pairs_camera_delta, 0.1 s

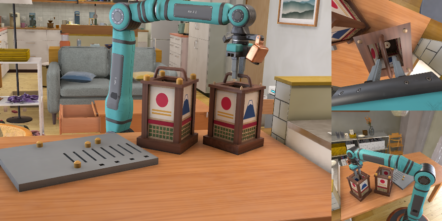R 278 -136 1605, -4 97 23, 71 -14 69, 30. Camera 519, 3 -97 -24

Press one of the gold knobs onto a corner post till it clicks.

position x=-5 y=-27 z=-11 rotation rx=+0.0 ry=+0.0 rz=-0.1
